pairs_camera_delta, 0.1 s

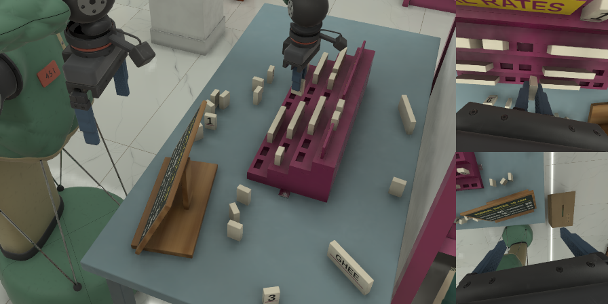R -190 -64 795, -1 71 71, -24 68 -69, 110. L 174 -171 1252, -1 71 70, -51 60 -61, 13. Base. Camera 877, 0 -71 -70

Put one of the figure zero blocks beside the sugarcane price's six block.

R: position x=+0 y=+0 z=+0 | L: position x=+17 y=-2 z=-7 rotation rx=+0.0 ry=+17.3 rz=+17.3 grip=-13 | base forward=+0 left=+0 turn_left=+0.0
